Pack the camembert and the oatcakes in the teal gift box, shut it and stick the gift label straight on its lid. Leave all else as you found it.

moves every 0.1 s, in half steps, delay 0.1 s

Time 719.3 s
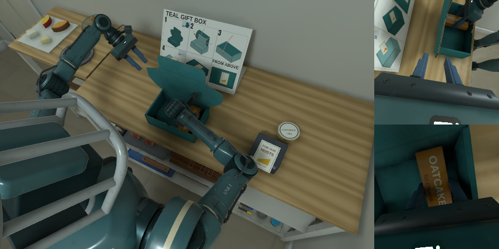C560 R488722382517593533588500453051e529676309 L439680427557576470454500411036e372649379

R501522504e499502501
hold
hold
hold
hold
R496458496
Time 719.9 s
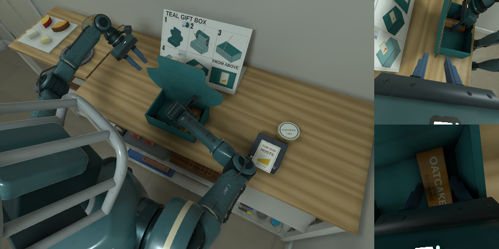C560 R488725383518593533588499453062e529678309 L439680427557576470454500411036e372649379

R495412489501500501540
R498384486501500501540
R508390485499498501540e521450513
R543418482496494501539e540460490
R581454478496490501500e561474459
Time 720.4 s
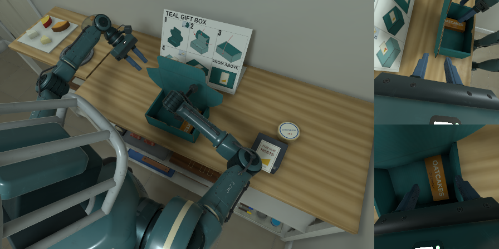C560 R489703380516593533589500455085e532670311 L439680427557576470454500411036e372649379

R606484472494488503500e571486438
R611494469494486503500e570486429
R613500468494486503500
R611502469496486501500
R614508475496488501500
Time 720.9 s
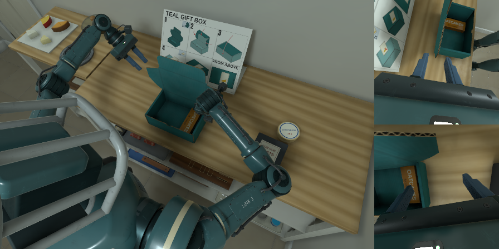C560 R516699372510595531594501465110e548665296 L439680427557576470454500411036e372649379

R614510484496488501500
R616512489496488501500
R616512495497490500500
R615512496499490499500
R615512496501490499500
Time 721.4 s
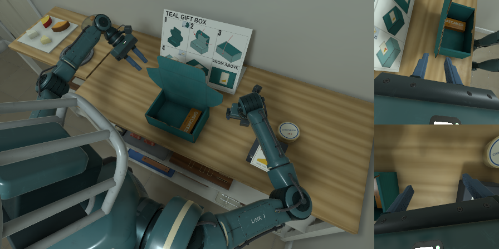C560 R546702368506596529597501475110e557662281 L439680427557576470454500411036e372649379

R615512494501490499500
R615514491501490499500
R615514485501490499500e509486483
R612518479503490497500
R608524472503490497500
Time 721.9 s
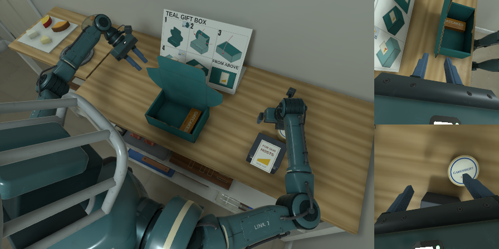C560 R576705365503595530599501485110e560660275 L439680427557576470454500411036e372649379

R599530465503488497500
R562522475
R522508491
hold
hold
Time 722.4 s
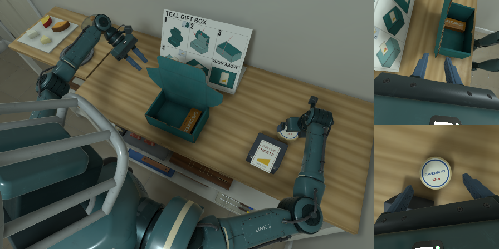C560 R592710360502595532600501491110e560660273 L439680427557576470454500411036e372649379

hold
hold
R500498500
R499498501
hold
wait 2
